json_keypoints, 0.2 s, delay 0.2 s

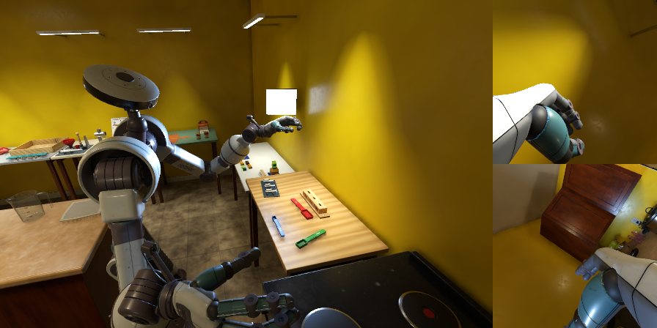R 375 -685 475, 98 12 16, 8 -97 22, 119, tips 21 -14 152, 30 130 154, 6 130 155. L 723 8 524, 25 -97 3, -92 -24 -30, 17, tips 22 -39 153, 33 -76 154, 9 -77 154. Base. Camera 295 -958 818, 18 89 -41, 97 -22 -5
{"right": {"points": [257.7, -699.0, 456.7, 369.8, -617.4, 460.1, 381.0, -752.6, 490.7], "thumb": [21.3, -13.6, 151.9], "index": [29.9, 129.6, 153.6], "middle": [5.8, 130.3, 154.5]}, "left": {"points": [693.7, 123.9, 521.2, 706.3, 3.2, 518.9, 740.3, 12.1, 529.8], "thumb": [21.5, -39.3, 152.9], "index": [33.5, -76.4, 154.4], "middle": [9.1, -76.6, 154.3]}, "base": [0.0, 0.0, 0.000]}

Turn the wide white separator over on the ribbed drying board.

{"right": {"points": [257.3, -699.3, 456.8, 369.3, -617.7, 460.3, 380.6, -752.9, 490.8], "thumb": [21.2, -13.5, 151.9]}, "left": {"points": [695.7, 115.1, 517.5, 705.3, -5.9, 513.9, 739.9, 2.2, 524.0], "thumb": [21.5, -39.2, 152.9], "index": [33.8, -76.2, 154.6], "middle": [8.6, -76.0, 154.2]}, "base": [-0.1, 0.0, 0.000]}
